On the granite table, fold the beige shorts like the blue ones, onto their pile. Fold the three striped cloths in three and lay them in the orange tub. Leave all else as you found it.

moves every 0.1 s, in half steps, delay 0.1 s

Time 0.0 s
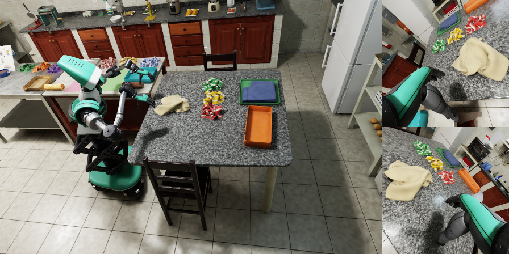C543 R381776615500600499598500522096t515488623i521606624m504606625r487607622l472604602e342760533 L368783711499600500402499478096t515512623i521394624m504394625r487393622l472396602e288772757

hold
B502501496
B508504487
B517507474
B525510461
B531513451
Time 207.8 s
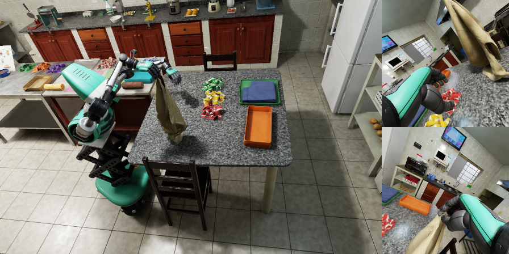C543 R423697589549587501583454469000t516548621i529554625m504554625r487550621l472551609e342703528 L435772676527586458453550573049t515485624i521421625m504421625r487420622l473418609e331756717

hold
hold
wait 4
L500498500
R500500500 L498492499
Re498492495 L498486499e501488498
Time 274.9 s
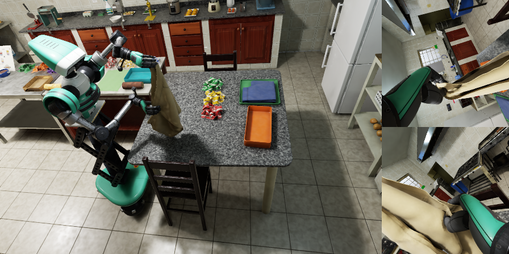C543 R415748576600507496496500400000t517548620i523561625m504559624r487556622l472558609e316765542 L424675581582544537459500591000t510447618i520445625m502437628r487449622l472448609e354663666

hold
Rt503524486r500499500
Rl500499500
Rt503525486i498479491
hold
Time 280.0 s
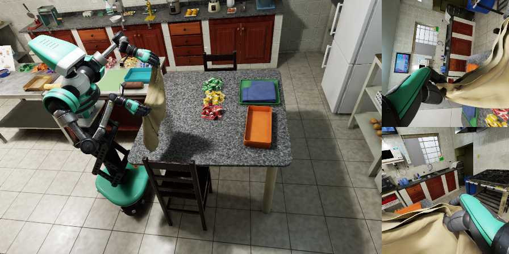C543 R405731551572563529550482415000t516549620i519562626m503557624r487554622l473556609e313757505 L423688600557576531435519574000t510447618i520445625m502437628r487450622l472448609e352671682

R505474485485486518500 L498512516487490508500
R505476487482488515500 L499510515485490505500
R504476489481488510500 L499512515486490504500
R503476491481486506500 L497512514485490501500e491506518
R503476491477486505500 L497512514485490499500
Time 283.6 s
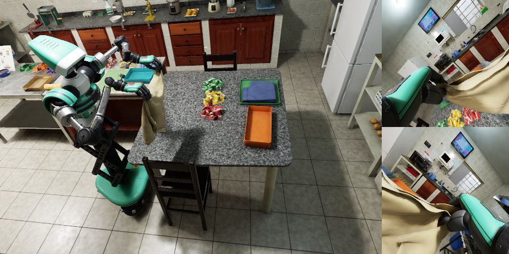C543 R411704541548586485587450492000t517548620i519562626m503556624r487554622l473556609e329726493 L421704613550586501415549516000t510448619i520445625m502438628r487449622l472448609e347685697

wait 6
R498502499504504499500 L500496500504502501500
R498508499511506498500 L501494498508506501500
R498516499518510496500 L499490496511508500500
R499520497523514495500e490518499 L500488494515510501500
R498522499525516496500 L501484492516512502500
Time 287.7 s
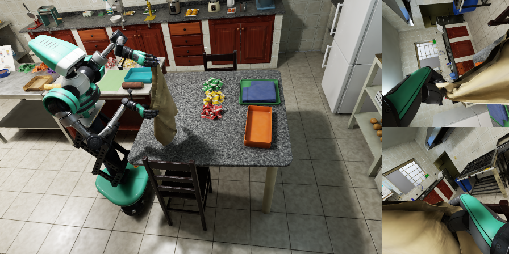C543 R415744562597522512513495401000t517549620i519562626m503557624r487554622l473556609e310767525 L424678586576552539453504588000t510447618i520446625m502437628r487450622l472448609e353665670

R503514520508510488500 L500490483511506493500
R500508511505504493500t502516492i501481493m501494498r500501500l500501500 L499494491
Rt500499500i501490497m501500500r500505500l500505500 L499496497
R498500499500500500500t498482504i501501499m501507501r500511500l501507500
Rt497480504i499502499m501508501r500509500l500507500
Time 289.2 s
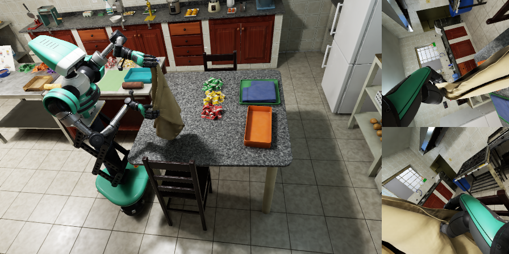C543 R415746565599514507507500400025t515527624i521566625m504566625r487567622l473569609e311768530 L425676583579547539456500590000t509447618i520446625m502438628r487450622l472448609e354663666

hold
hold
hold
Rt501501500
hold
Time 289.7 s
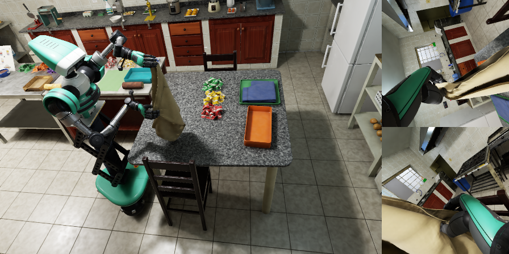C543 R415746565599514507507500400024t515527625i521566625m504566625r487567622l473569609e311768530 L425676583579547539456500590000t509447618i520446625m502438628r487450622l472448609e354663666

hold
hold
hold
hold
Rt500500499
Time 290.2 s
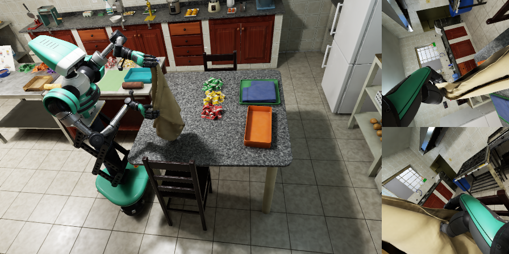C543 R415746565599514507507500400024t515528625i521566625m504566625r487567622l473569609e311768530 L425676583579547539456500590000t509447618i520446625m502438628r487450622l472448609e354663666

hold
Rt500499500
hold
hold
hold
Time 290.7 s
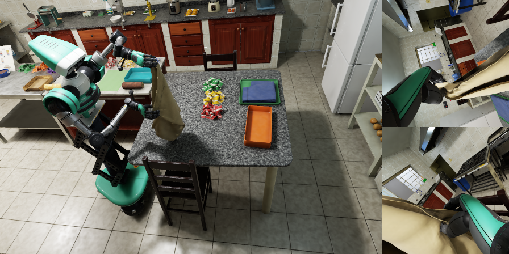C543 R415746565599514507507500400025t515527624i521566625m504566625r487567622l473569609e311768530 L425676583579547539456500590000t509447618i520446625m502438628r487450622l472448609e354663666

hold
hold
hold
hold
Rt501501500
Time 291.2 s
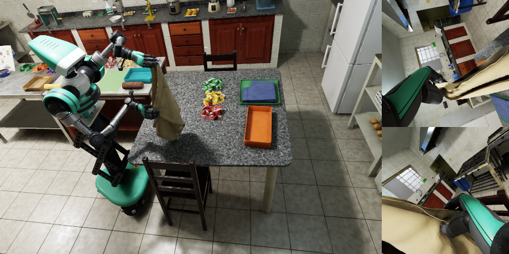C543 R415746565599514507507500400025t515527624i521566625m504566625r487567622l473569609e311768530 L425676583579547539456500590000t509447618i520446625m502438628r487450622l472448609e354663666

hold
hold
hold
hold
hold
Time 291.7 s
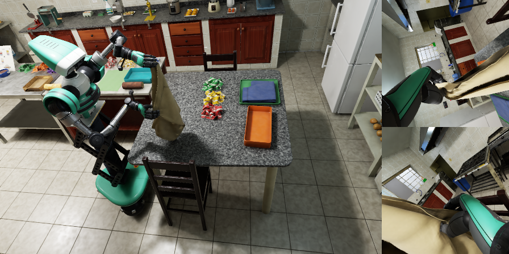C543 R415746565599514507507500400024t515527624i521566625m504566625r487567622l473569609e311768530 L425676583579547539456500590000t509447618i520446625m502438628r487450622l472448609e354663666

hold
hold
hold
hold
hold
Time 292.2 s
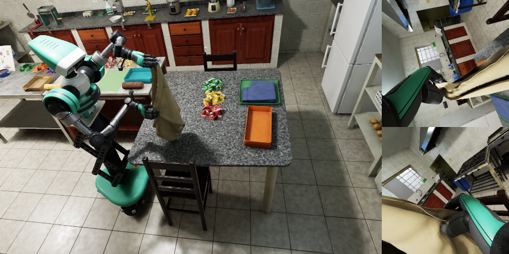C543 R415746565599514507507500400024t515527624i521566625m504566625r487567622l473569609e311768530 L425676583579547539456500590000t509447618i520446625m502438628r487450622l472448609e354663666

Rt499500500
hold
hold
hold
Rt501500500
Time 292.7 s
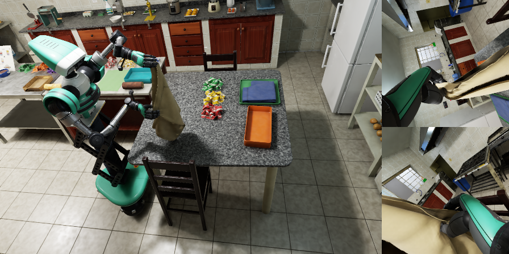C543 R415746565599514507507500400024t514527624i521566625m504566625r487567622l473569609e311768530 L425676583579547539456500590000t509447618i520446625m502438628r487450622l472448609e354663666

hold
hold
R496500499
R491500495500502500500
R488500492
R486500491500502500500
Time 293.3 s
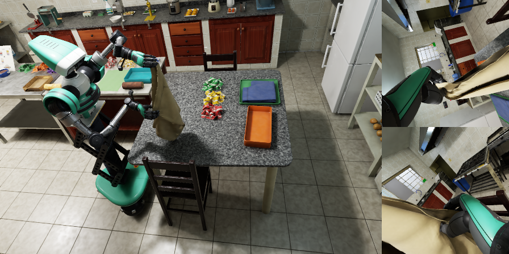C543 R414747564599514506507500400024t515527624i521566625m504566625r487567622l473569609e310768530 L425676583579547539456500590000t509447618i520446625m502438628r487450622l472448609e354663666

R486500491500504500500
R486500493
R486502493
R486502491500502500500
R488500492
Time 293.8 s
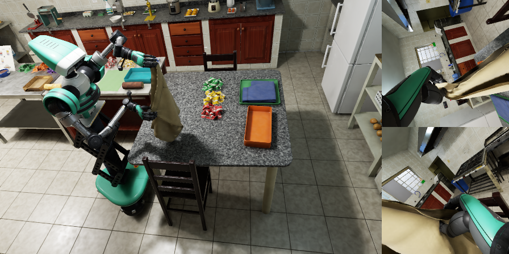C543 R411747562599514505505500400024t515527624i521566625m504566625r487567622l473569609e308769528 L425676583579547539456500590000t509447618i520446625m502438628r487450622l472448609e354663666

hold
R496500499
hold
hold
hold
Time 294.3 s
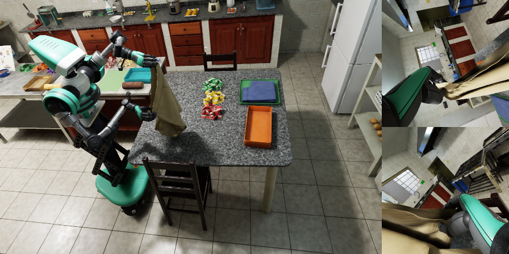C543 R410747561599514504504500400024t515527624i521566625m504566625r487567622l473569609e307769528 L425676583579547539456500590000t509447618i520446625m502438628r487450622l472448609e354663666

hold
hold
hold
hold
hold
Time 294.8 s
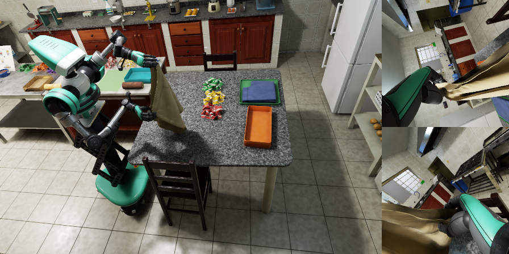C543 R410747561599514504504500400024t515527624i521566625m504566625r487567622l473569609e307769528 L425676583579547539456500590000t509447618i520446625m502438628r487450622l472448609e354663666

hold
hold
hold
hold
hold
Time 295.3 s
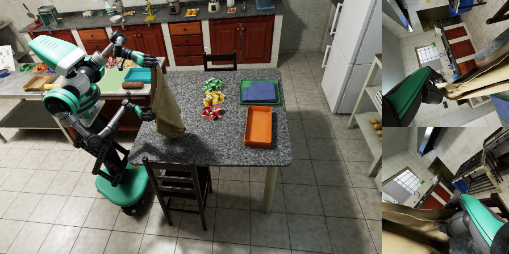C543 R410747561599514504504500400024t515527624i521566625m504566625r487567622l473569609e307769528 L425676583579547539456500590000t509447618i520446625m502438628r487450622l472448609e354663666

hold
hold
hold
hold
hold
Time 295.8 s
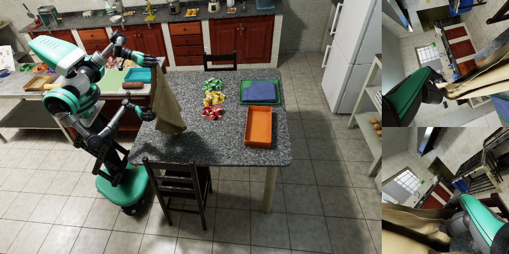C543 R410747561599514504504500400024t515527624i521566625m504566625r487567622l473569609e307769528 L425676583579547539456500590000t509447618i520446625m502438628r487450622l472448609e354663666

hold
hold
hold
hold
hold
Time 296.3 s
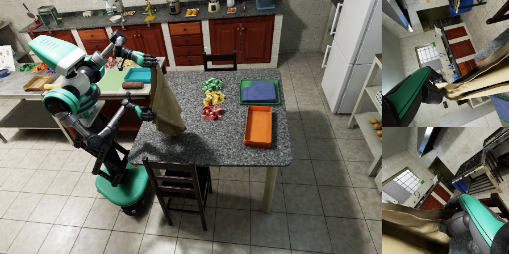C543 R410747561599514504504500400024t515527624i521566625m504566625r487567622l473569609e307769528 L425676583579547539456500590000t509447618i520446625m502438628r487450622l472448609e354663666

hold
hold
hold
hold
hold
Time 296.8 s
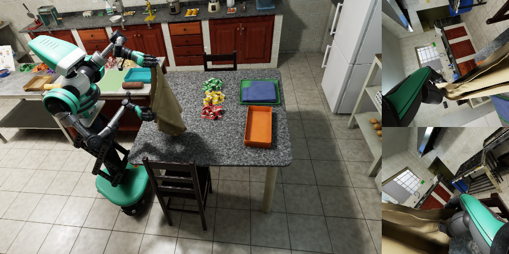C543 R410747561599514504504500400024t515527624i521566625m504566625r487567622l473569609e307769528 L425676583579547539456500590000t509447618i520446625m502438628r487450622l472448609e354663666

hold
hold
hold
hold
hold
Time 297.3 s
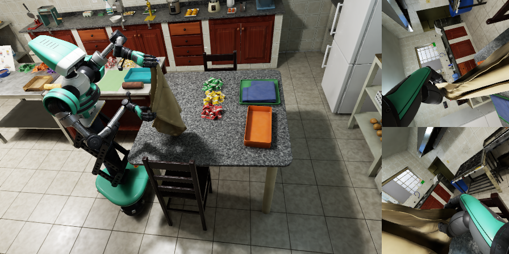C543 R410747561599514504504500400024t515527624i521566625m504566625r487567622l473569609e307769528 L425676583579547539456500590000t509447618i520446625m502438628r487450622l472448609e354663666

hold
hold
hold
hold
hold
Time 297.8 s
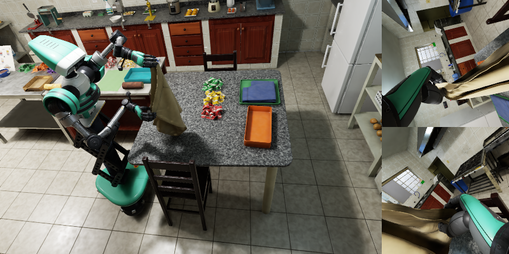C543 R410747561599514504504500400024t515527624i521566625m504566625r487567622l473569609e307769528 L425676583579547539456500590000t509447618i520446625m502438628r487450622l472448609e354663666

hold
R499498502t500501500r500495500l500496500
R501498503t501515496i500493498m500496499r500494500l500494500
R503498503t503529489i499485495m500492497l500495500
R503498503t504536483i499481493m500490496
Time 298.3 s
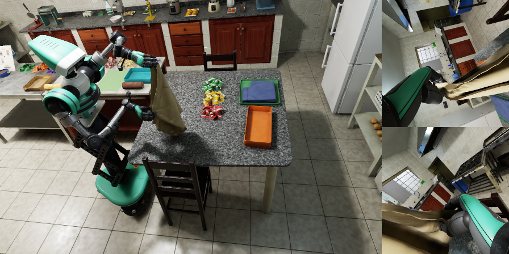C543 R410747561599514504504500400014t516534623i521563624m504564625r487563622l473564609e307769528 L425676583579547539456500590000t509447618i520446625m502438628r487450622l472448609e354663666

Rt503526487i499486495m500492497r500498500l500498500
Rt503520490r500498500
R500500500t503520489i500484494m501493498r500497500l500497500
Rt503521489i500482494m501492498r500497500l500497500
hold
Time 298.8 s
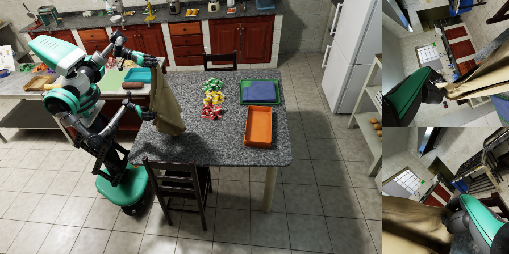C543 R411747562599514504504500400000t517547619i521561624m504559623r487559622l473561609e308769528 L425676583579547539456500590000t509447618i520446625m502438628r487450622l472448609e354663666

Ri498481493m500493498r500497500l500498500
Rt502522488i498479492m500492497r500497500l500497500
hold
Rt503523487r500498500
Rt502524487i497478491m500493497l500498500
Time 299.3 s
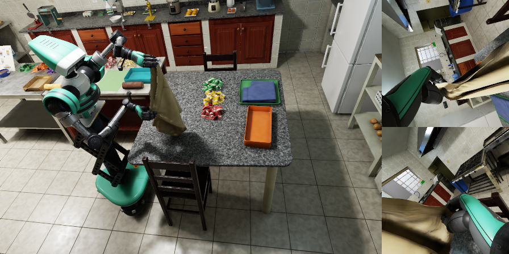C543 R411747562599514504504500400000t518547620i523561625m504556623r487555622l472557609e308769528 L425676583579547539456500590000t509447618i520446625m502438628r487450622l472448609e354663666

Rm500493497r500498500
Ri499477491
Rm501493497
Ri501475490m501492497l500499500
Rt500523486i492477490r500499500
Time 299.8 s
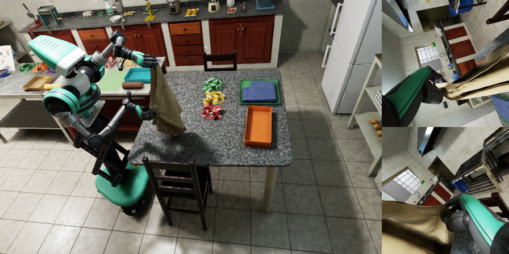C543 R411747562599514504504500400000t519550619i530560626m504553623r487553622l472555609e308769528 L425676583579547539456500590000t509447618i520446625m502438628r487450622l472448609e354663666

Rt502522487m501493497l500499500
Ri496475490l500499500
R497496497499500502500i493476490r500499500 L499498502497500501500
R497490490498496506500 L497502508495498502500
R497484484493492513500m501492496l500499500 L497506514492496504500
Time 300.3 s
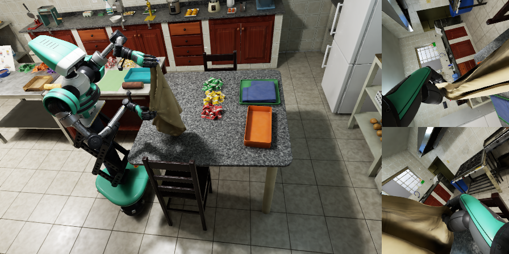C543 R410747561599515504504500400000t518551619i527560626m504554624r487552622l472554609e308769528 L425676583579548539456501590000t509447618i520446625m502438628r487450622l472448609e354663667

R497478478490486516500t502522487 L497510520489492507500
R496474475488484517500i490480491m501491496r500499500 L498512523487492508500
R498474476487484519500t502522487 L498512523486492510500
R498474476487484519500e507484462 L498512523486492510500
R498474476487484519500t502522487e508482460 L498512523487490508500
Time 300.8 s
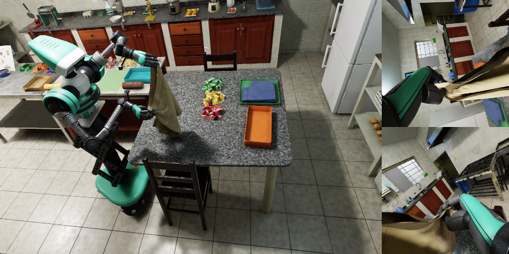C543 R410742556594530514517492402000t518552619i531556625m505555625r487551622l472553609e307767521 L424680589573557538450507586000t509447618i520446624m502438628r487450622l472448609e354666671

R498474476487484519500 L500512523487490508500
R500472477487484519500m500490495 L499512521487492508500e495504521
R499474478487484519500t502522486l500499500 L499512521484492509500
R499474480488486517500 L497512520484492509500
R499474480488486517500i489482492 L498514523486492510500
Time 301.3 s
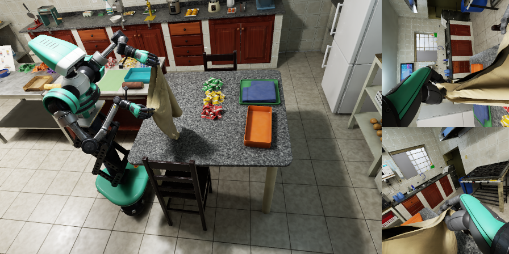C543 R409736550585547522533484407000t517552619i530555625m504555625r487550622l472552609e309763512 L424684594565567535442514581000t509448618i520447624m502438628r487450622l472448609e353667676

R500474483487484519500 L499512521487492508500
R500472483487484519500i491481491 L500510519487490508500
R502474484487484519500i496477490 L498510518487490508500
R501474485487484519500t506521487r500499500 L498512518487492508500
R500474487487484519500m501487494 L498512516486492510500
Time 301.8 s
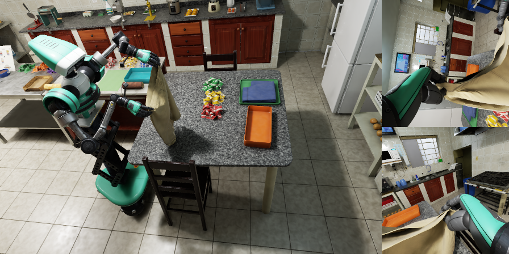C543 R409730546573563527548481415000t515553619i526557626m503557626r487550622l472552609e313757507 L423688599557576531435519574000t509448618i520447624m502438628r487450622l472448609e352670681

R501474490488484517500 L498512516485492507500
R503476492486486516500e525470483 L498510516485490505500
R502476494483486513500t505522487 L498512516486490504500
R500476494478486507500 L499512515485490501500
R500476494478486503500 L497512514485490499500
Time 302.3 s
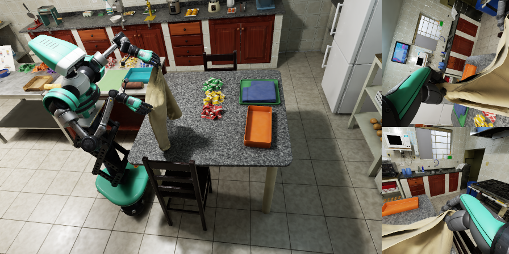C543 R409725544560576526562477425000t514553619i526557626m502557626r487550622l472552609e320750503 L423692603551582525428524565000t509448619i520447624m502438628r487450622l472448609e352674685

R499476496478486503500 L497510514485490499500
R499476496478486503500 L497512514485488499500
R501476496478486503500 L497512514484488498500
R501476496476486502500 L497512514484488498500e491508518
R501476496476484502500 L499512515486490497500e490506517
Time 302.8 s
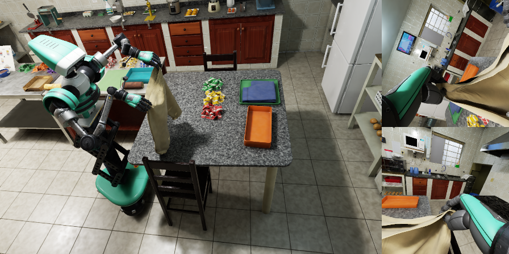C543 R409720543555581518570466437000t514553619i526557626m502557626r487550622l472552609e323744499 L422695606550585519423533555000t509448619i520447624m502438628r487450622l472448609e350677689

R501476496478484503500 L497512514486490497500
R501476496478486503500 L498512512485488499500
R501476496478486503500 L498510512484488498500
R501478496478486503500 L498510512485490499500
R503478499478486503500 L496512511485490499500
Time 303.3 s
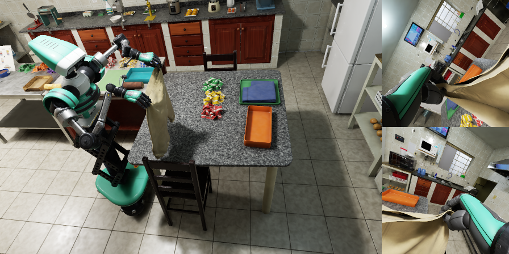C543 R410713541551586506579456457000t514553619i526557626m502557626r487550622l472552609e325738496 L422699609550586512419541541000t509448619i520447624m502438628r487450622l472448609e349680693

R502478501476486502500 L498512512485488499500
R502478501476486502500 L498512512484488497500
R503478499478486503500 L499512510484488497500
R503478499478486503500e506470489 L497512509485488499500
R503476499476486502500 L497510508485490499500
